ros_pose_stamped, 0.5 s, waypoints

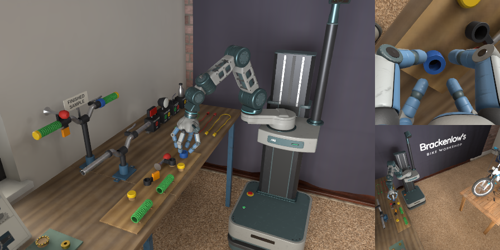R 487 -383 857, 16 -16 -98, 1 -99 16, 53, tips 0 -36 157, 36 0 158, 0 36 157, -37 0 157. Base. Camera 1632 201 1570, -81 -40 -42, -43 90 -2
pose: {position: {x: 0.4870, y: -0.3825, z: 0.8569}, orientation: {x: 0.994, y: 0.010, z: 0.078, w: 0.079}}
gripper: {position: 0.0529}
thumb: {thumb_x: 0.0000, thumb_y: -0.0361, thumb_z: 0.1575}
index: {index_x: 0.0362, index_y: 0.0000, index_z: 0.1575}
middle: {middle_x: 0.0000, middle_y: 0.0358, middle_z: 0.1575}
ring: {ring_x: -0.0365, ring_y: 0.0000, ring_z: 0.1572}
base: {forward: 0.0000, left: 0.0000, turn_left: 0.000}

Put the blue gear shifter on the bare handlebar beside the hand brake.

pose: {position: {x: 0.4865, y: -0.3826, z: 0.8302}, orientation: {x: 0.994, y: 0.010, z: 0.079, w: 0.079}}
gripper: {position: 0.0496}
thumb: {thumb_x: 0.0000, thumb_y: -0.0341, thumb_z: 0.1582}
index: {index_x: 0.0347, index_y: 0.0000, index_z: 0.1573}
middle: {middle_x: 0.0000, middle_y: 0.0343, middle_z: 0.1572}
ring: {ring_x: -0.0339, ring_y: 0.0000, ring_z: 0.1579}
base: {forward: 0.0001, left: 0.0000, turn_left: 0.000}
